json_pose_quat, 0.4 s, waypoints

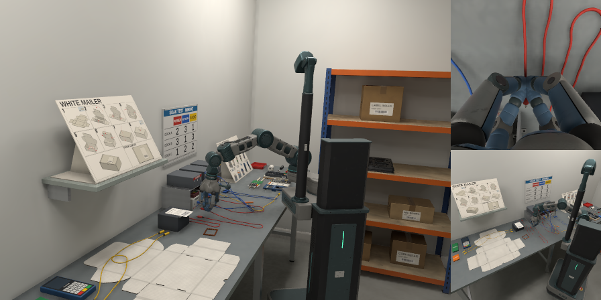R 78 607 50, 4 8 -100, -27 96 6, 0, tips 0 -8 158, 9 0 158, 0 9 158, -9 0 158. Base. Camera -1760 816 731, 97 -15 -20, -15 -99 3
{"arm": {"position": [0.078, 0.607, 0.050], "rotation": [0.024, -0.137, 0.990, 0.036], "gripper": 0.000, "thumb": [0.000, -0.008, 0.158], "index": [0.009, 0.000, 0.158], "middle": [0.000, 0.009, 0.158], "ring": [-0.009, 0.000, 0.158]}, "base": [0.000, 0.000, 0.000]}

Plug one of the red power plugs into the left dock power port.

{"arm": {"position": [0.107, 0.607, 0.056], "rotation": [0.021, -0.136, 0.990, 0.029], "thumb": [0.000, 0.030, 0.126], "index": [-0.042, 0.000, 0.104], "middle": [0.000, -0.041, 0.105], "ring": [0.043, 0.000, 0.104]}}
